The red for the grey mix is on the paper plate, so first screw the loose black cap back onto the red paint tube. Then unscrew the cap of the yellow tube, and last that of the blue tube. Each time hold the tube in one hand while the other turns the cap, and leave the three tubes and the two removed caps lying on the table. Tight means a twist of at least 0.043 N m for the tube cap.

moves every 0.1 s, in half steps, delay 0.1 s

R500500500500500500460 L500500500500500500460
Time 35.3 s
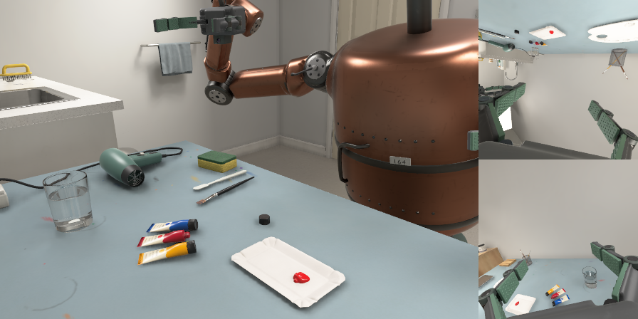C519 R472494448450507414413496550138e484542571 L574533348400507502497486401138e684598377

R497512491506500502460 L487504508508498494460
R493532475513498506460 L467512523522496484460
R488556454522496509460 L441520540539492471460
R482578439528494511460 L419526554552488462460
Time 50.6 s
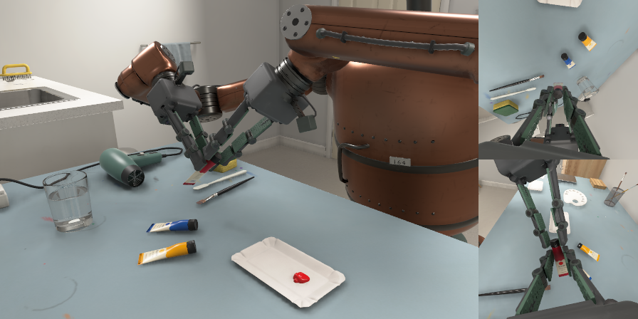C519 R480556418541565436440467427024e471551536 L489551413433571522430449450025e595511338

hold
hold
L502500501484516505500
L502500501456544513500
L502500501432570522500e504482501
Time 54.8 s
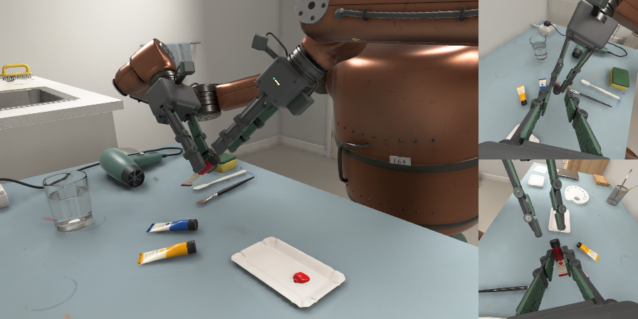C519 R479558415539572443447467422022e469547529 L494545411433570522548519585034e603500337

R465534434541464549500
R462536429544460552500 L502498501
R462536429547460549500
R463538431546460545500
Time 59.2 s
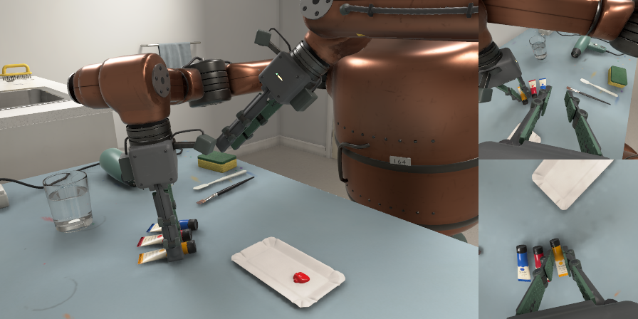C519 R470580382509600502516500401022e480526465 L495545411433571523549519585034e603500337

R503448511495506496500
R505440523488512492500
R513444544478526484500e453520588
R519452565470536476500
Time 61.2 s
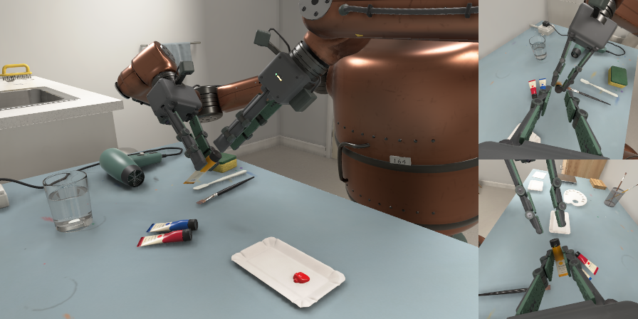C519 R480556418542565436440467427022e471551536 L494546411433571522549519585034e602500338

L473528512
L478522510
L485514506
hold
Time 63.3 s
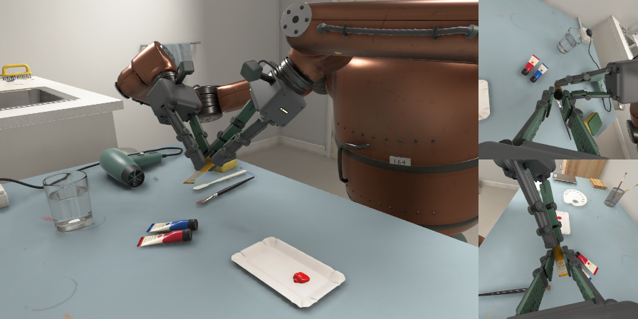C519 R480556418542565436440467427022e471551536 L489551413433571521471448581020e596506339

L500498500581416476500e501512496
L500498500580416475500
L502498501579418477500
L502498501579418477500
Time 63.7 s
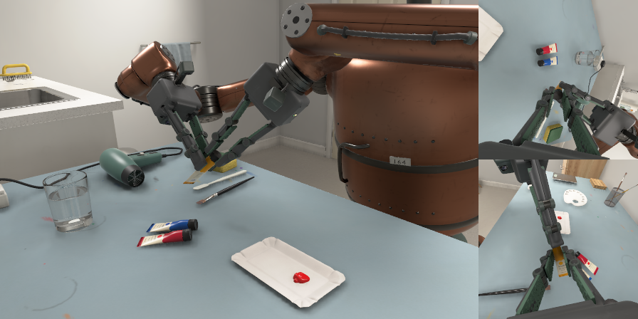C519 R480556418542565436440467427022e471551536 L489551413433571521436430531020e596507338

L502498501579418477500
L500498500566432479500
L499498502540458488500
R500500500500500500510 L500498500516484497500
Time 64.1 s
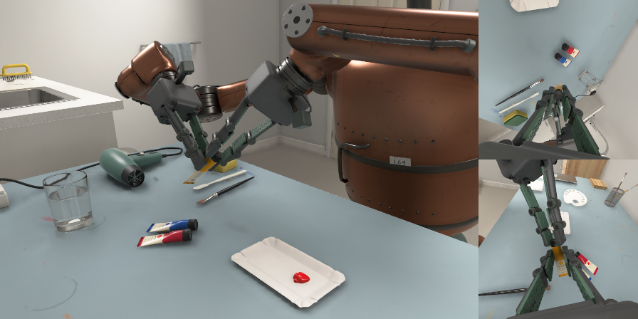C519 R480556418542565436440467427022e471551536 L489551413433571521428443460020e595511338

hold
hold
L502500501
hold
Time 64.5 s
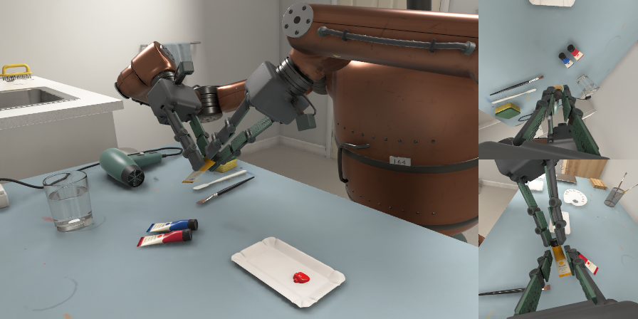C519 R480556418542565436440467427032e471551536 L489551413432570521429445456020e595511338

R502498501500500500490
hold
hold
hold
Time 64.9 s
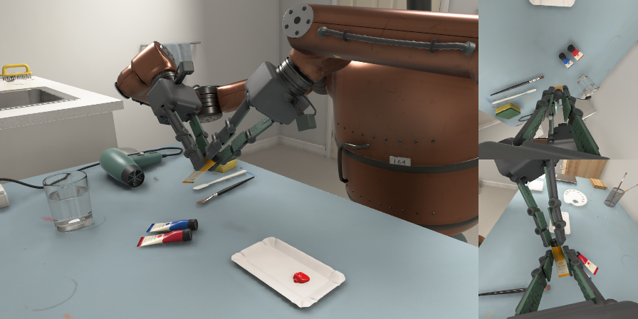C519 R480556418542565436440467427025e471551536 L489551413432570521429445456020e595511338

hold
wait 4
L500498500500500500511
hold
hold
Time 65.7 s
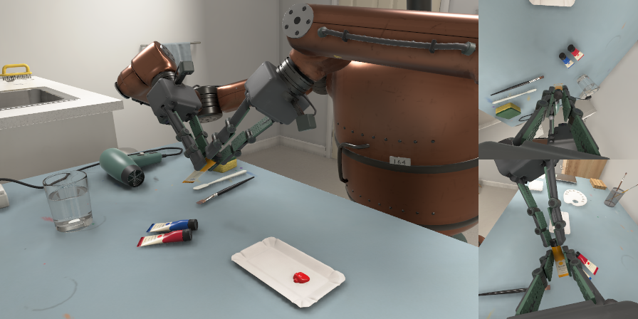C519 R480556418542565436440467427024e471551536 L489551413432570522429445456020e595511338

hold
hold
hold
L502500501485514506500
L502500501458542514500e501484503
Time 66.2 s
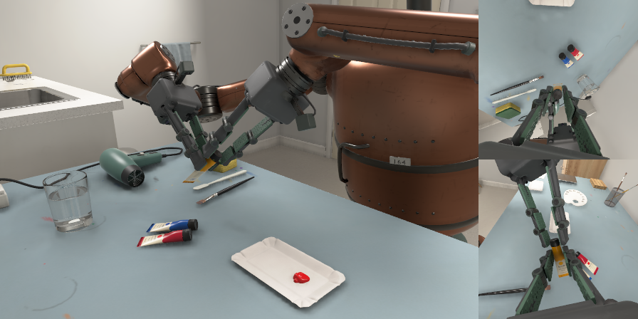C519 R480556418542565436440467427024e471551536 L489551413432570522429445456031e595511338

L502500501434568521500
L500498500423580523500
R502500501 L500500500420582525500
L501500498420582525500
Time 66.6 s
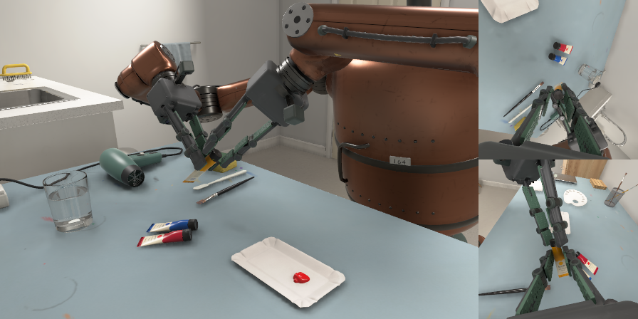C519 R480556418542565436440467427024e471551536 L489551413432570521430429509031e596508338

L502500501420582525500
L502498501420582525500e503478503
L500498500420584525500
L500498500420584525500
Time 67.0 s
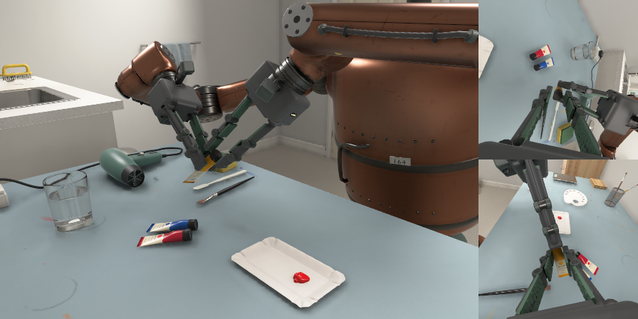C519 R480556418542565436440467427024e471551536 L489551413432570521456438565031e596506338

L500498500420584525500
L502500501420582527500
L502500501420582527500
L502500501418582526500
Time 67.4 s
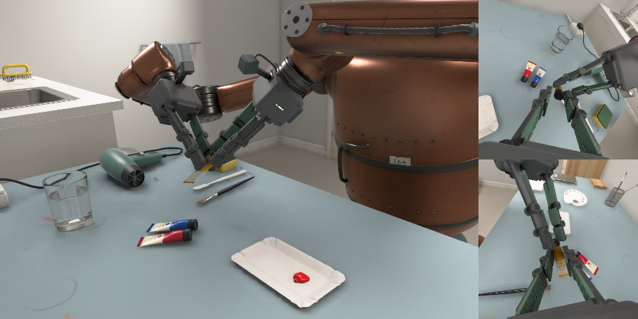C519 R480556418542565436440467427024e471551536 L489551413432570521507477597031e597504339

L500498500434568521500
L500498500461540510500
L500498500486516504500
L502500501
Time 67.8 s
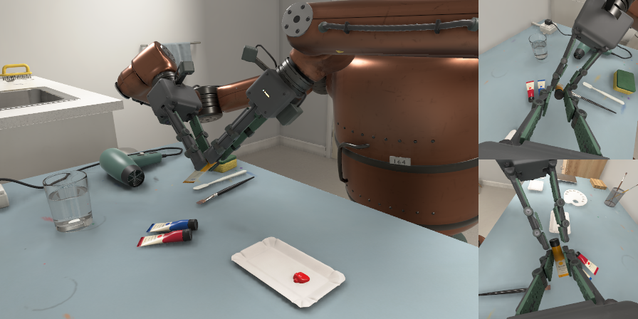C519 R480556418542565436440467427024e471551536 L489551413432570521548520586031e597502339

L502500501500500500483
hold
hold
hold
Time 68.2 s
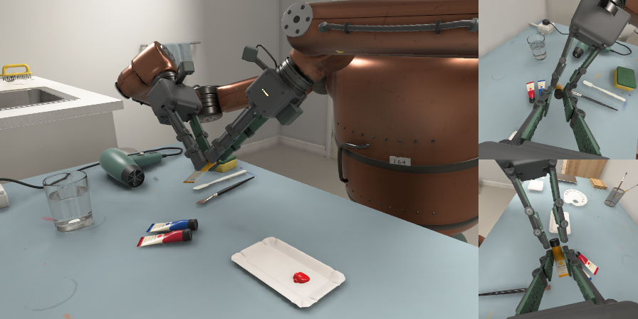C519 R480556418542565436440467427024e471551536 L489551413432570521548520585023e597502339

hold
hold
L500498500516484497493e499498502
L500498500544454487500
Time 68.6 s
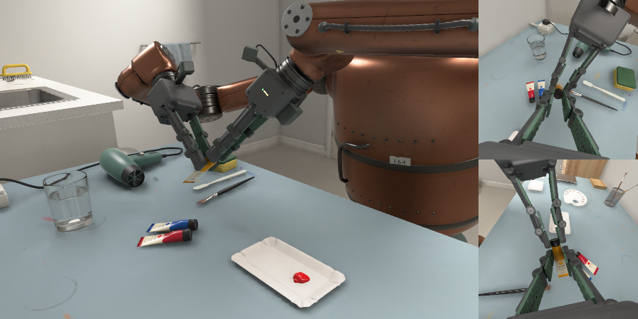C519 R480556418542565436440467427024e471551536 L489551413432570521548520585020e597502339

L500498500570428479504
L500498500582414474500
L500500500585412473500e498506499
L500498500585410473500
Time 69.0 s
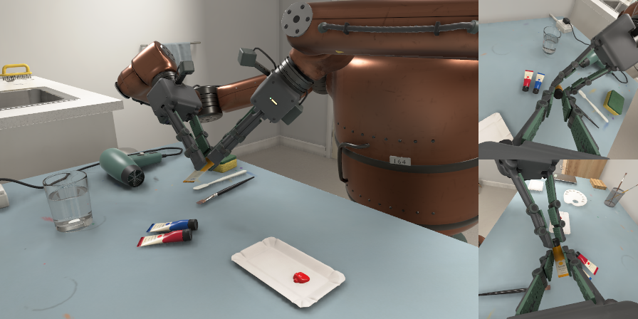C519 R480556418542565436440467427024e471551536 L489551413433571522515484598020e597504339

L500498500586410475500
L501498498586410475500
L501500498586410475500
L501498498586410473500
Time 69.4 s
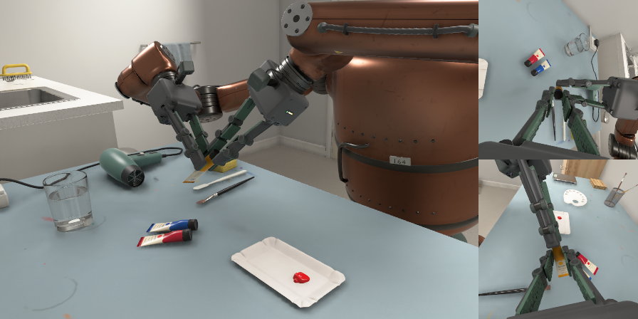C519 R480556418542565436440467427024e471551536 L489551413432570522454437562020e596506338

L500498500585410473500
L500498500585410473500
L500498500585410473500e499512497
L503498499586410475500
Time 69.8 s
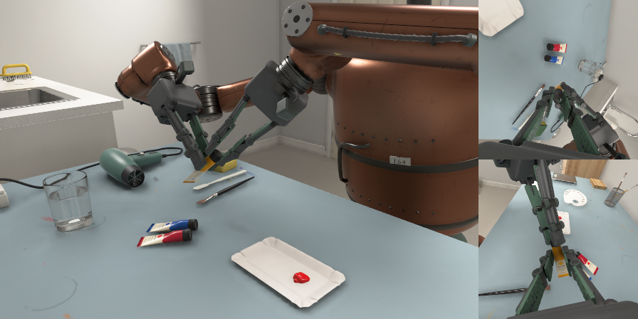C519 R480556418542565436440467427024e471551536 L489551413433571521428431501020e596509338

L503498499586410475500
L502498501586410475500
L500498500586410473500
L500498500585410473500e496514499
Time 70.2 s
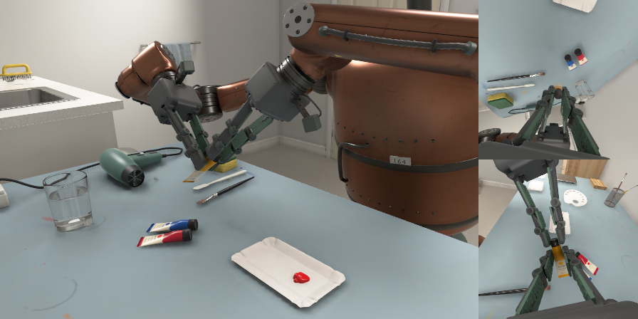C519 R480556418542565436440467427024e471551536 L490551413432571521438461432020e596512338

L500498500584410475500
L501498498584410475500
L501498498586410475500
L503498499586410473500
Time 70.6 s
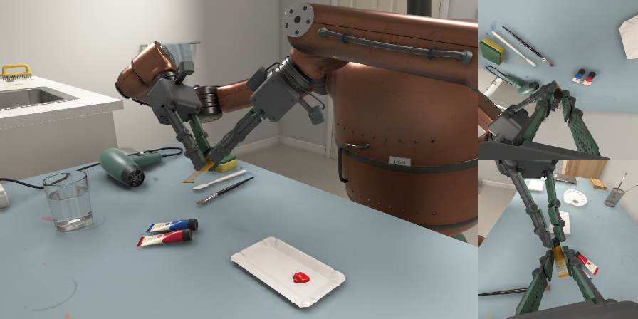C519 R480556418542565436440467427024e471552536 L489551413432571521484514402020e595515338

L503498499585410473500e498516499
L501498498585410473500
L500498500585410473500
L501498498585410473500
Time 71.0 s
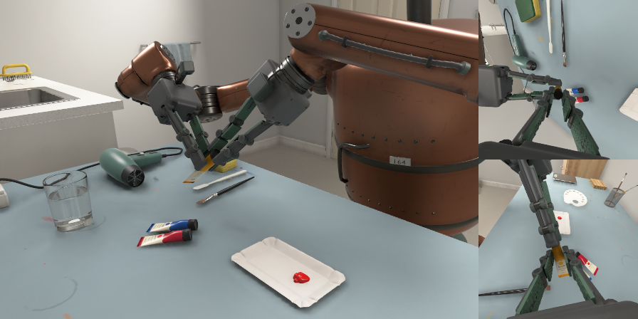C519 R480556418542565436440467427024e471551536 L489550413432570522539559430020e594519338

L503498499585410473500
L503498499586410473500e497520501
L502498501586410473500
L502498501586410473500
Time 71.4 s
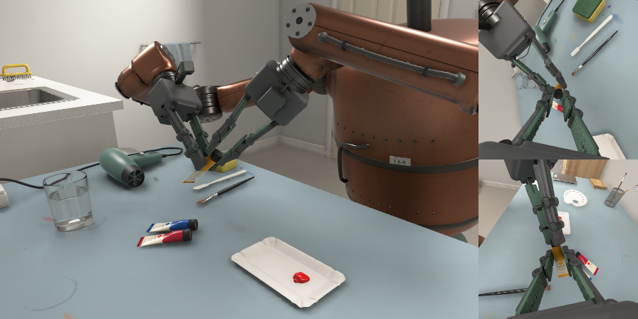C519 R480556418542565436440467427024e471551536 L490550413432571522573568508020e593524338

L502498501568426478500
L504496499540456488500
L504496499
L504496499
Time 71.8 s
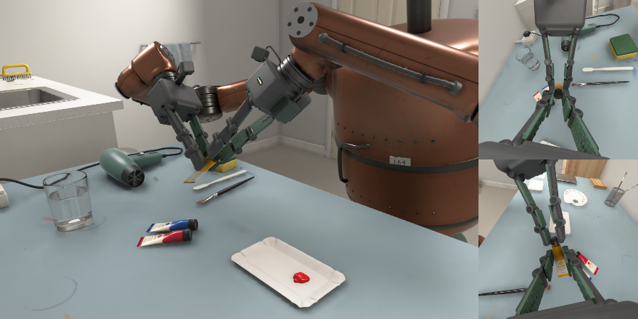C519 R480556418542565436440467427024e471551536 L490550413432570521566547558020e593527338

hold
hold
hold
L511496499499500496500
R499500496501500503500 L523498495499500491500
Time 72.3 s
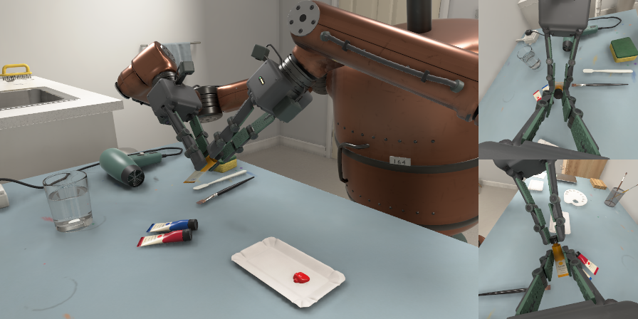C519 R480556418542565436440467427024e471551536 L490550413432570521566547558020e593527338

R494506479508492513500 L537508491494500479500
R489514456517482526500 L548524488490500467500
R481524429526468542500 L555540486486500453500
R475532410534458551500 L561552486483500444500
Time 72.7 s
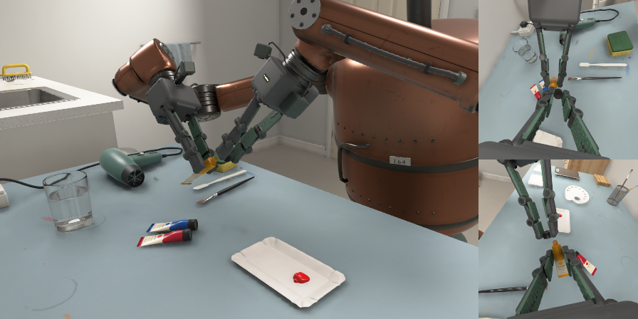C519 R479557415540570441446466423024e469549531 L495551411440578519571541557020e593524338

R471534400539450555500 L564558485482500439500
R470536398543448554500 L564562485480500439500
R471538400545446550500 L561560486481500441500
R472538405542448545500 L556560489483500448500
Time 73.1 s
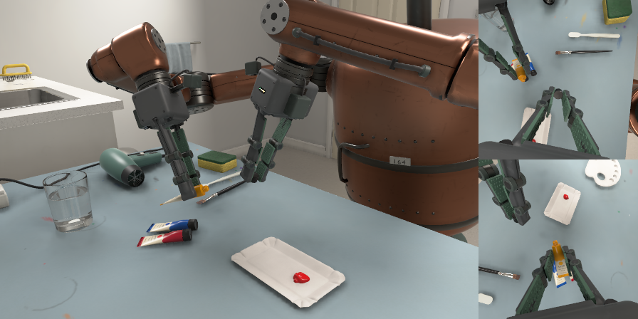C519 R474565396526593474485477404024e469531490 L508562408475596508583517554020e583518344

R477544423537456535500 L543562491488500460500
R483550444527468526500 L530564493490500472500
R489556469516482516500 L516558497
R494554485 L506550500
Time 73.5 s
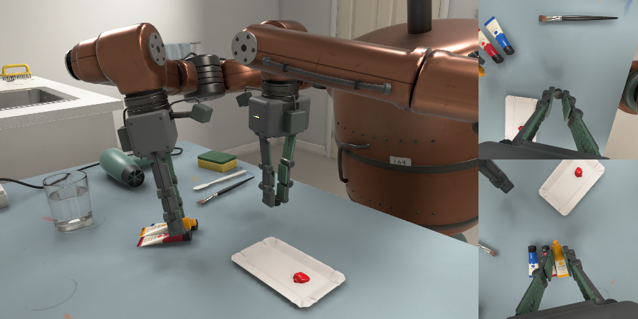C519 R470571384512599498512497401024e478524468 L515572407497600501585502553020e578520347

R499542497 L501534503
R502526501 L499522502
L500508500
R500502500500500500506 L500502500500500500514
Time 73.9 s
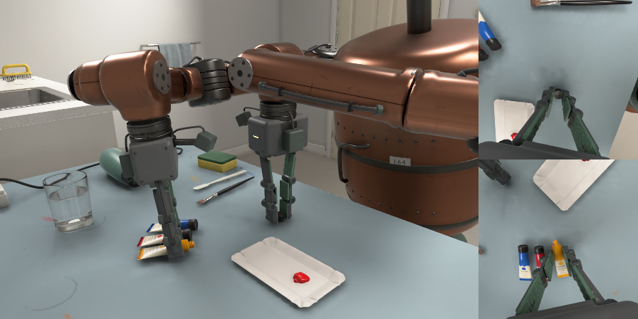C519 R470580382508600502515500401024e480526465 L515580407500600500585500553020e578523348

hold
hold
L502498501
hold
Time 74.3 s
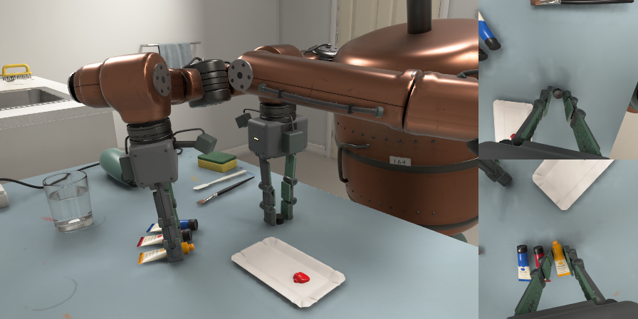C519 R470580382509600502515500401030e480526465 L515580407500600500585500553032e578524348

hold
R502496501 L500496500
R502484501 L497480501501500503500
R501468503 L495460503502500507500
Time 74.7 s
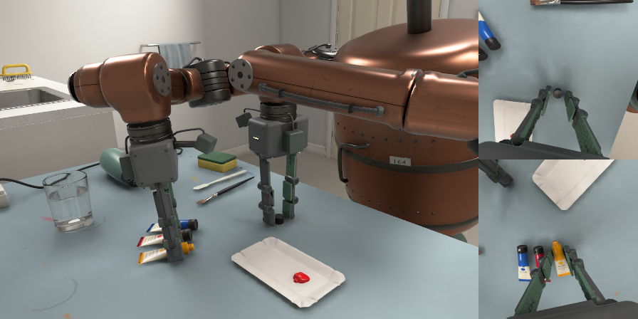C519 R470579382509600502515500401030e480526465 L515579407500600500585500553034e578523348

R500454513499504502500 L486438504505500516500
R498452527500512500500 L475426507510500528500
R496464551500522500500 L459420510514500542500
R494478570500530500500 L448420511519500552500
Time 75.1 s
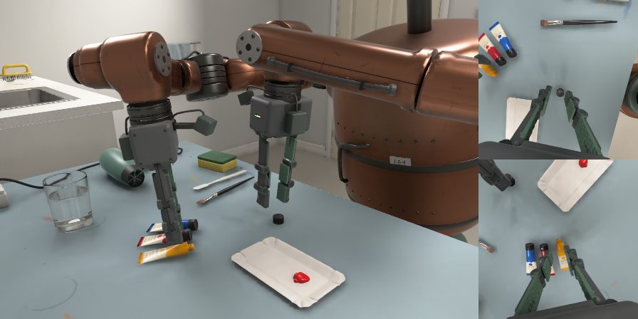C519 R469572386508600501509500400030e477523469 L511567408485599505584510553034e582519345

R494488582500534500500 L444422511521500559500
R494492582501534498500e463500589 L444422511521500559500
R495496566501528498500e473494571 L446422512516504560500
R498496546501520498500 L452428512514508555500
